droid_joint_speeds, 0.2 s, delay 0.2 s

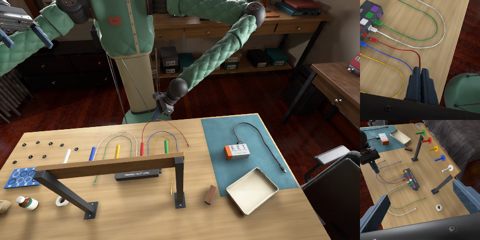R joints 48 58 -13 134 -99 86 -12, 633 -283 1298, 61 48 -63, 79 -46 41, 110. L joints 92 46 -117 115 -79 28 -31, 669 52 891, 4 -65 -76, -100 -5 0, 2. Torso joints 709. Camera 1277 30 1533, -65 17 -74, 26 96 -1

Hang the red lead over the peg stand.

[0.03, -0.01, -0.01, -0.01, 0.01, 0.01, 0.00, 0.00, 0.15, 0.01, 0.27, -0.12, 0.38, 0.36, -0.14, 0.96, -0.010]
